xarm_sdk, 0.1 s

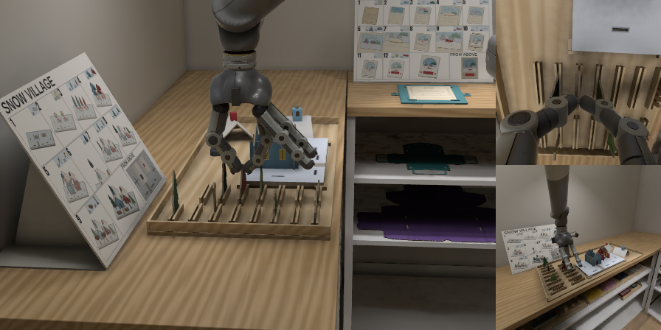R 638 139 81, 0 0 -100, -100 6 0, 1, tips 0 -13 176, 30 124 157, 0 11 179, -30 122 159. Base. Camera 524 1552 531, 7 -95 -31, -100 -7 -2
arm.set_servo_cartesian([637.5, 139.4, 81.5, 179.9, 0.3, -93.6])
arm.set_gripper_position(5)
arm.move_thumb(0.0, -13.2, 176.1)
arm.move_index(30.3, 124.2, 157.5)
arm.move_middle(0.0, 11.1, 178.6)
arm.move_ring(-30.3, 122.0, 159.5)
base.move(0.0, 0.0, 0.0)

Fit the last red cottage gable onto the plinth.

arm.set_servo_cartesian([637.6, 139.5, 85.9, 179.9, 0.3, -93.6])
arm.set_gripper_position(0)
arm.move_thumb(0.0, -4.7, 172.1)
arm.move_index(30.3, 122.9, 159.0)
arm.move_middle(0.0, -3.0, 171.6)
arm.move_ring(-30.3, 122.8, 158.2)
